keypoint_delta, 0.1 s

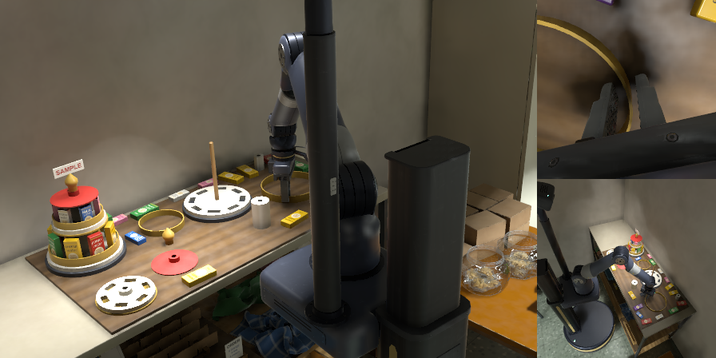R -3 856 1733, 0 100 0, -17 0 -98, 22. Base. Camera 890, -3 42 91, 100 6 0

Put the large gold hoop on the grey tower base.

R500509500 B500500500
